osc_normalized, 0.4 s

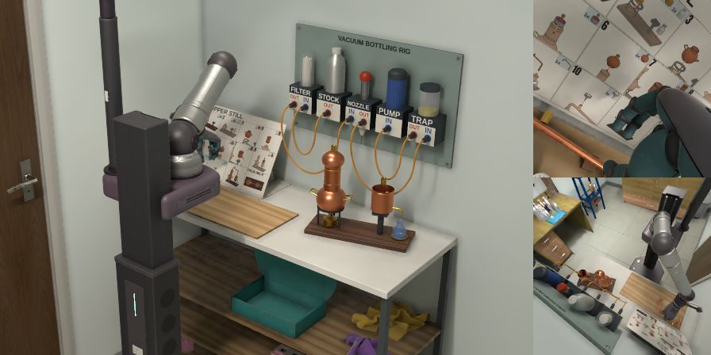R 546 340 138, -1 -2 -100, 100 -9 0, 33, tips 15 22 124, 24 71 126, 6 71 125, -10 40 66, -22 39 59. Base. Camera -1631 -1690 1354, 72 57 -40, 63 -78 1

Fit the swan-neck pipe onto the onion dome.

[0.014, 0.076, -0.314, 0.006, -0.002, -0.014, 0.30, 0.000, 0.000, 0.000, 0.000, 0.000, 0.000, 0.000, 0.000, 0.000, 0.000, 0.000, 0.000, 0.000, 0.000, 0.000, 0.000, 0.000, 0.000]
